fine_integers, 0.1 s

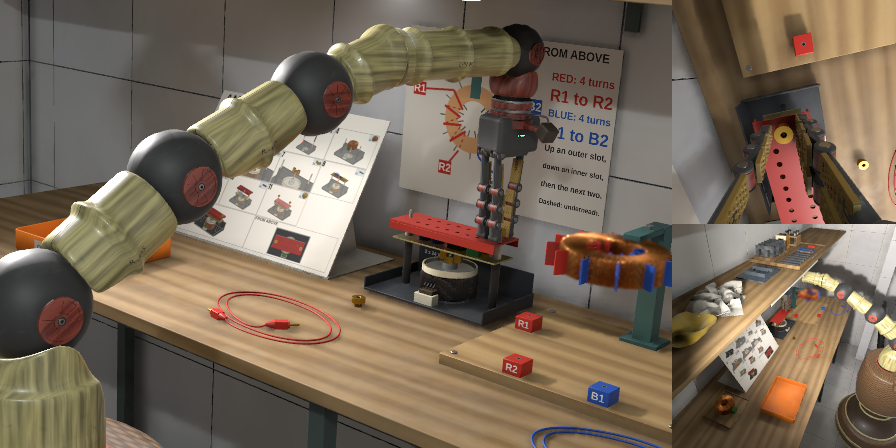R 831 -121 147, -1 0 -100, -98 20 1, 29. Base. Camera -682 -997 585, 76 60 -25, 63 -77 6
83057,-12106,14684,19896,-24292,-95,2875,0,0,0

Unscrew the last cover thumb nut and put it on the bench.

83104,-12145,14683,13044,-28530,-66,2879,-15,-10,-1
